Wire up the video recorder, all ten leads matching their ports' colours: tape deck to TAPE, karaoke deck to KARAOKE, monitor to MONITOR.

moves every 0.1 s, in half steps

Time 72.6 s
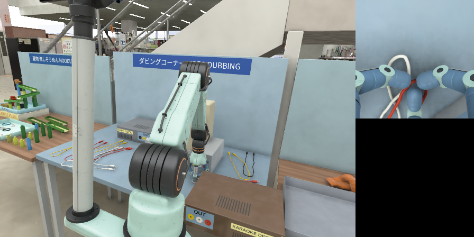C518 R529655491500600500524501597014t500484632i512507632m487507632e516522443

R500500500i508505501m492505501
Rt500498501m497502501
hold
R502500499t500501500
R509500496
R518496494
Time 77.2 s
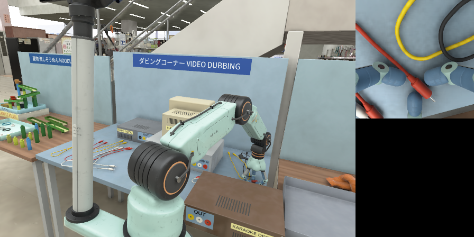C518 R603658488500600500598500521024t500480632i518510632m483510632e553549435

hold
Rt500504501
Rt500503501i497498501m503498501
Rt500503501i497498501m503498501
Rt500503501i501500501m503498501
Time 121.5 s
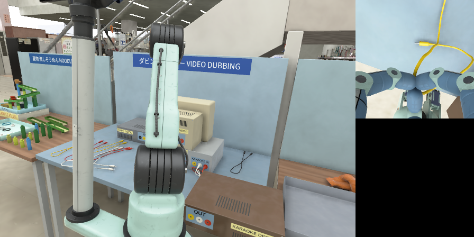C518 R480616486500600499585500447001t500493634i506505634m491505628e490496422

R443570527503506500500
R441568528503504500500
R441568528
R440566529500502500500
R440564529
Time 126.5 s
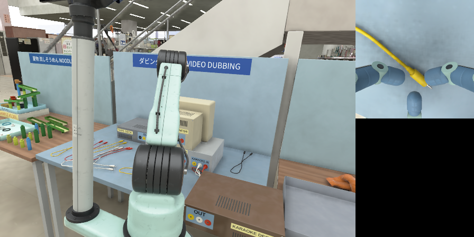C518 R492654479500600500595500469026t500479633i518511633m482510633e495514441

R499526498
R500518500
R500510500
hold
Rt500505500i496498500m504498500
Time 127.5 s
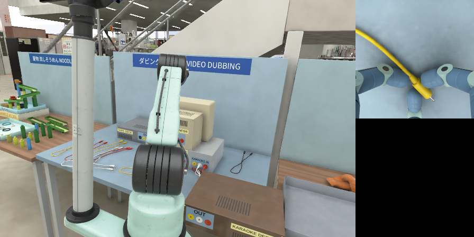C518 R492658479500600501595501470014t500485633i514508633m488507633e496517443

Rt500501499i498498499m503499499
Rt500505496i492495495m507496495
Rt500507495i488493492m511494492
Rt500508495i487493492m511494492
hold
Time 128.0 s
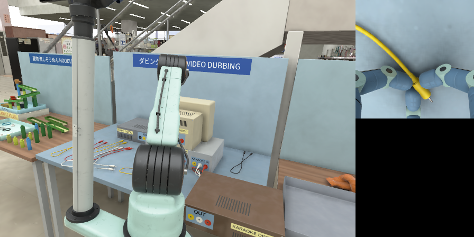C518 R492659479500600500595500470008t500489630i513507631m490503631e496517443

hold
R500492500499502498500
R500482500
R500464500498494497500i488493492
R502448503496484495500
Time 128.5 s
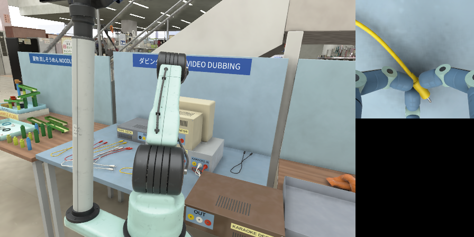C518 R492654478501600499596499471007t500489630i512507632m490503631e495514441

R509434509493466488500
R517434513490450480500
R533448521488440477500
R544466530487436475500
R551482532486434473500
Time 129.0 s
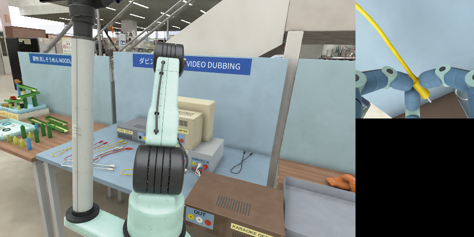C518 R499640483520598496597481517007t500489630i512507632m490503631e492508436

R552494531486434473500
R550500531488436474500
R552502531488434474500
R551506529488436474500
R551516529488436474500
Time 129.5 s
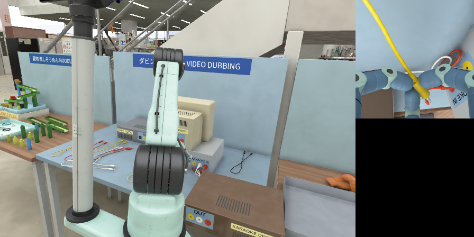C518 R514639492544590504562466571007t500489630i512507632m490503631e492512440

R541530529490440475500
R533544528490446480500
R524548530493458483500
R517544527495470489500
R510532520498484494500
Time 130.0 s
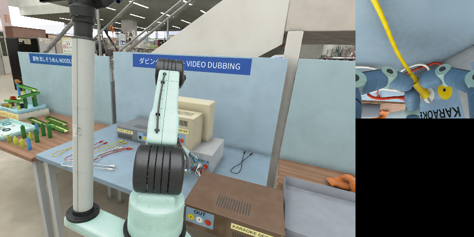C518 R523649500554582519519467592007t500489630i512507632m490502630e493522447

R508520514
R503510508
hold
hold
hold
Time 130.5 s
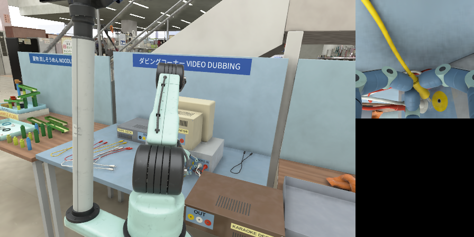C518 R524651502555581520516466593007t500489630i512507632m490502630e494525449

R501502509500498500500
R501502519498496501500
R510502520498496501500
R516502515
R513502508
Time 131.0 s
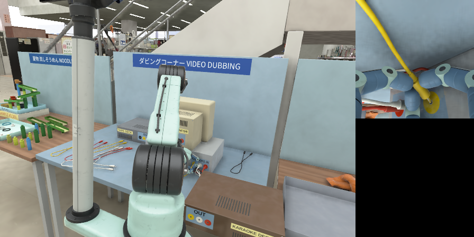C518 R526652506554582521514467593007t500489630i513506632m491502630e495526450

hold
hold
R500498503508498497500
R500494503516494495500
R500490500521484492500
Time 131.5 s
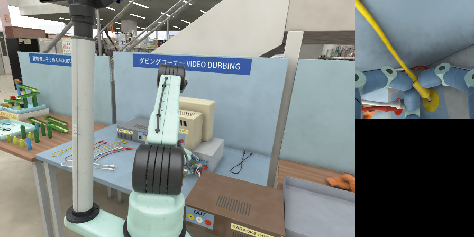C518 R526651507555579529510460591007t500489630i513506632m491501630e495526449

R500486497523472488500
R500482497525466487500
R503480498526466488500
R506480501526464488500
R505482504522466489500
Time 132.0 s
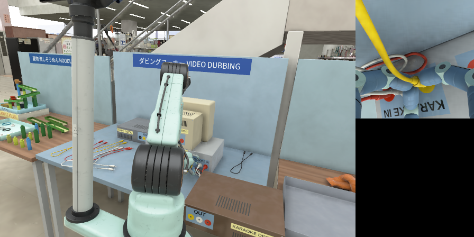C518 R526647506549563561478442578007t500489630i515506633m492499630e498524448

R502488503515478494500
hold
hold
hold
R502502503t500509495i481491486m513498491
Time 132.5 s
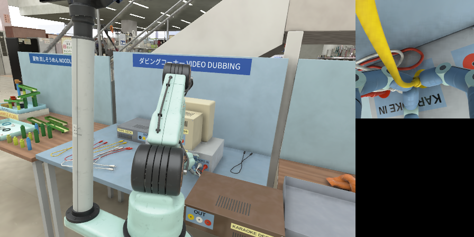C518 R526646507546559566472439574007t500489630i514507633m492499630e500525448

R504504505t500510494i480490485m514497490
R505502511
R508500514
R509498516
R510498517
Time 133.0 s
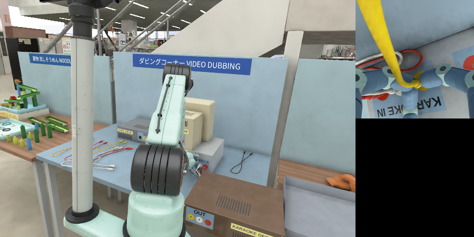C518 R527647508546559566472439574006t500490630i513507633m492498629e501525449

R510498517
hold
Ri482489486m515500490
hold
R509500513502502499500
R513500518
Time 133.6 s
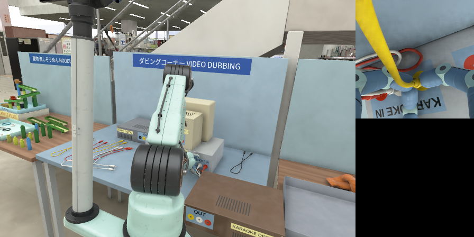C518 R527647508546559566471439574006t500490630i513507632m492498629e501526449

R515500521
R515500521m514499490
R515500521
hold
R513502521
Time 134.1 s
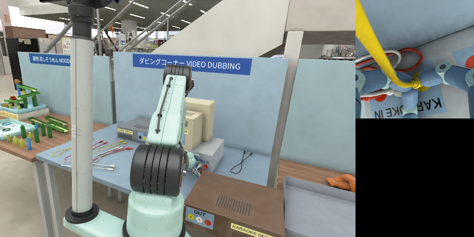C518 R528647509546559566471439574007t500489629i515505632m492498628e501526449

hold
R509498519
R508498514
R506500508t500508496i484493490m510498493
R505500504t500503499i494497497m504500498
R503500500t500499500i501500500m499500500
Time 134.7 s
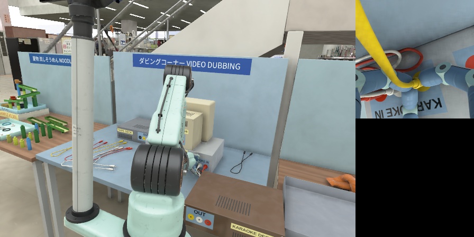C518 R528647509546559567471439574007t500489629i514506632m492498629e501526449

R500500497t500497500i503501500m497501500
R499500496t500495501i504502500m495502500
R500496493500502500500t500493502i504504500m492508502
R500488490t500495502m493509503
R502476489494508502500t500497502i500502500m495508503
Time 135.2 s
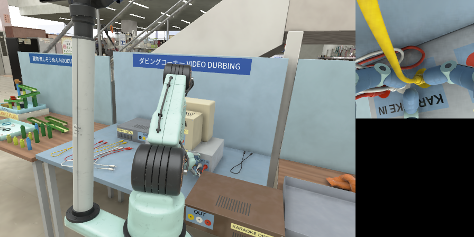C518 R528646507547558566472439574021t500481631i519509632m485505630e501525448

R505466489488516507500m497505502
R502462489483522515500t500499501
R498462487483526520500
R493464488487526527500m500501500
R492466489489526533500m500501500
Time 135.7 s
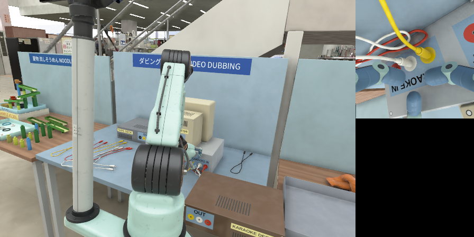C518 R527637503548573548497446584025t500480633i518510632m482509632e499512439

R493470490493524535500
R495476494498520534500
R498486497500512520500
R499496498500504507500
hold
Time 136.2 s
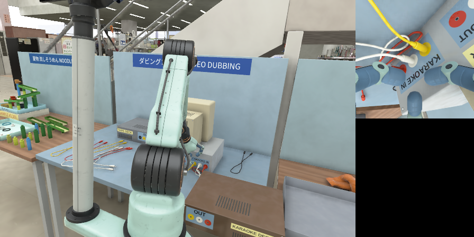C518 R526632501536584540520451585025t500480633i518510632m482510632e501505432

R500500500
hold
hold
R486504505497502502500
R473508510495506506500
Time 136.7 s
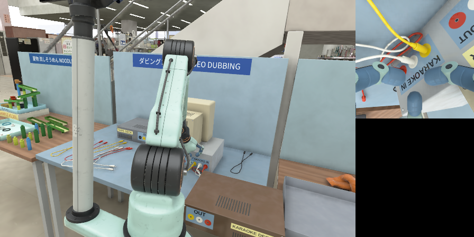C518 R526632501536584540521451585025t500480633i518510632m482510632e501505432

R459510515494508509500
R451510518491510511500
R448508521489512515500
R448510521487512517500
R444510521486514518500
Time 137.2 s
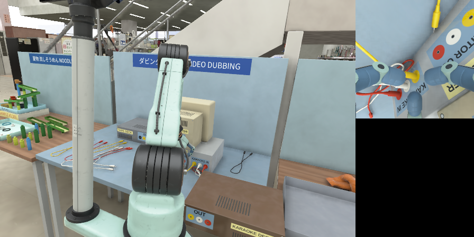C518 R512635506529592528535463586025t500480633i518510632m482510632e496509437

R439510522485516521500
R432512525483518525500
R424516528480522527500
R418530530480522530500
R422544529481520529500
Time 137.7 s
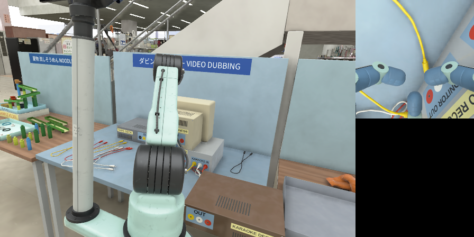C518 R492640513511599508555487582025t500480633i518510632m482510632e491519445

R450554519485516521500
R482552506492510513500
R497534500
hold
R502500499500500500500
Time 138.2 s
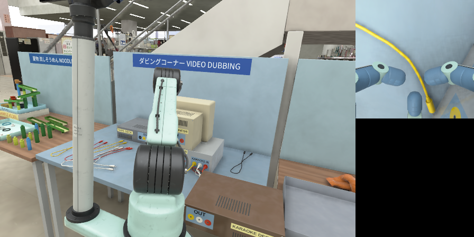C518 R485650515500600500562500578025t500480633i518510632m482510632e491529451

hold
hold
R500516497
R501532494
R501536494
